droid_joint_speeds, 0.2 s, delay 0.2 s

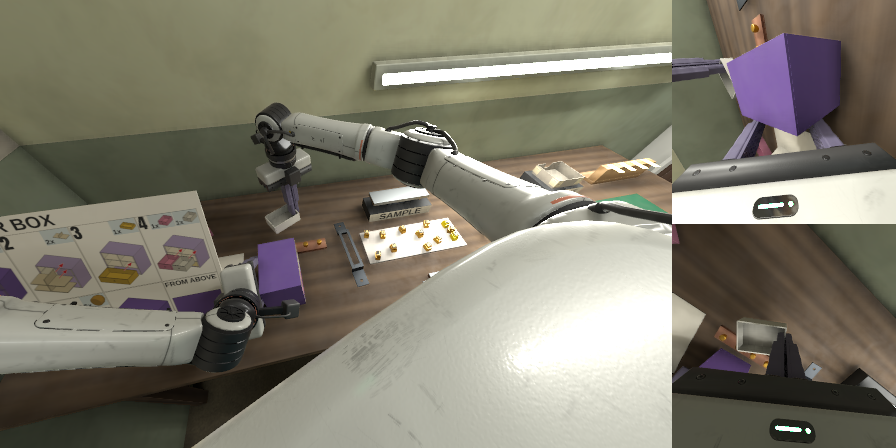R joints 73 23 -73 60 -109 91 -154, 593 -193 73, 1 -1 -100, 15 -99 1, 2. L joints 93 7 -129 117 -157 69 29, 454 -26 55, 68 -25 -70, -65 24 -72, 70. Torso joints 387. Base. Camera 135 -42 552, 54 -36 -76, -55 -84 0

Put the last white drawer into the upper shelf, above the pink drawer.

[-0.18, 0.69, 0.09, 1.12, 0.11, 0.14, 0.71, 1.00, 0.00, 0.00, 0.00, -0.01, 0.00, 0.00, 0.00, 0.46, 0.000, 0.000, 0.000, 0.00]
